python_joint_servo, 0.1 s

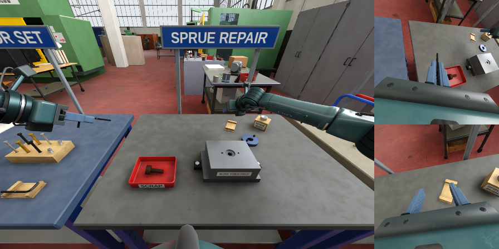R joints 91 40 -92 80 -125 51 50, 701 -231 134, 76 4 -65, 6 -100 1, 62. L joints 104 92 -83 126 -83 56 17, 443 306 241, 67 -40 -63, -40 -90 14, 4. Torso joints 379. Base. Head 0 34. Camera 118 1 444, 82 0 -57, 0 -100 0
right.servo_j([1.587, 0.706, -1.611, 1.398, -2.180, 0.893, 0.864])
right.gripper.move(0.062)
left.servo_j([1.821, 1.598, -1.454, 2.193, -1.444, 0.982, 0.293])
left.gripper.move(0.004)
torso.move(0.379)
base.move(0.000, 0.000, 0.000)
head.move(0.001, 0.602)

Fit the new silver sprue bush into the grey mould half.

right.servo_j([1.587, 0.705, -1.611, 1.396, -2.180, 0.892, 0.863])
left.servo_j([1.821, 1.597, -1.454, 2.193, -1.445, 0.983, 0.293])
left.gripper.move(0.000)
base.move(0.002, -0.030, 0.000)
head.move(0.003, 0.600)
